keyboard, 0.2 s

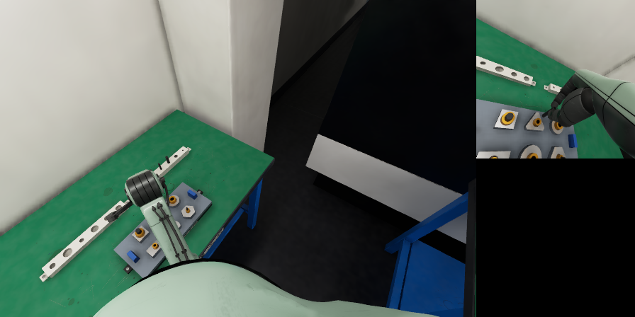R -308 676 369, -1 100 1, -57 -1 82, 0, tips 20 44 149, 21 69 150, 8 53 82, -13 49 72. Base. Camera 819, 0 77 63, 100 0 0

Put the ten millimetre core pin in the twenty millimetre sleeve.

> d5 f3 s10
